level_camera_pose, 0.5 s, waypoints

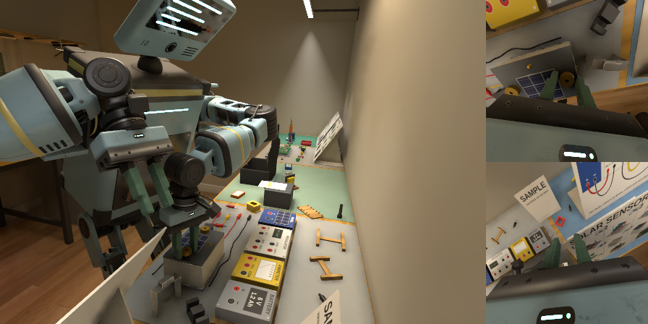R -128 193 399, 44 83 -35, -60 -1 -80, 27. L -122 408 593, 0 100 1, -70 1 -71, 34. Base. Camera 505, 1 29 96, 100 -5 0
R468548350544583465440499420027 L469602398500600501430501429034 B500500500

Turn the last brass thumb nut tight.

L469602398501600501531500405034
